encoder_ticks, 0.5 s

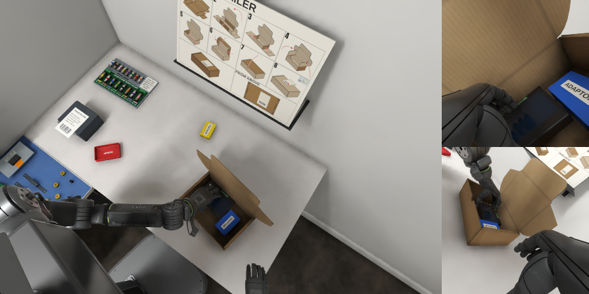R joints -36 64 -1 126 59 -27 -15, 343 -261 131, 13 11 -98, 74 65 17, 78, tips 12 -6 105, 18 85 106, 3 85 105, -11 85 102, -24 84 88. L joints 1 11 -45 99 -27 -56 59, 438 15 39, 21 -10 -97, -98 -1 -21, 66, tips 12 1 104, 17 -78 106, 3 -78 105, -10 -78 102, -23 -80 90. Torso joints 835. Base. Camera 321 -158 1112, 26 27 -93, 72 -70 0
1642,2778,2033,3480,2724,1735,1876,78,12,-6,105,18,85,106,3,85,105,-11,85,102,-24,84,88,2065,2178,1536,3171,1740,1414,2716,66,12,1,104,17,-78,106,3,-78,105,-10,-78,102,-23,-80,90,835,0,0,2048

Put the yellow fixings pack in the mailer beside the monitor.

1643,2777,2034,3482,2722,1733,1878,78,13,-6,105,18,84,106,3,85,105,-11,85,102,-24,84,88,2074,2230,1589,3386,1849,1218,2636,81,12,12,102,17,-90,104,3,-91,104,-10,-91,101,-23,-88,85,834,0,0,2048
